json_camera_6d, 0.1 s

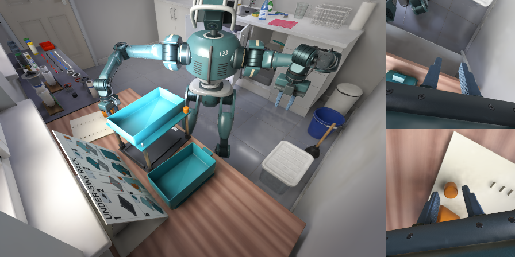R -458 -73 1053, 0 70 71, -35 67 -66, 42. L 372 -98 748, 1 69 72, 82 41 -40, 33. Base. Camera 742, 0 -70 -71
{"right": {"position": [-0.458, -0.073, 1.053], "rotation": [0.939, 0.245, -0.243, -0.345, 0.667, -0.660], "gripper": 0.042}, "left": {"position": [0.372, -0.098, 0.748], "rotation": [0.568, -0.594, 0.570, 0.823, 0.405, -0.398], "gripper": 0.033}, "base": [0.000, 0.000, 0.000]}

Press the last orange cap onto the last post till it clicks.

{"right": {"position": [-0.459, -0.063, 1.063], "rotation": [0.939, 0.246, -0.242, -0.345, 0.668, -0.659], "gripper": 0.042}, "left": {"position": [0.372, -0.098, 0.747], "rotation": [0.568, -0.594, 0.570, 0.823, 0.405, -0.398], "gripper": 0.033}, "base": [0.000, 0.000, 0.000]}
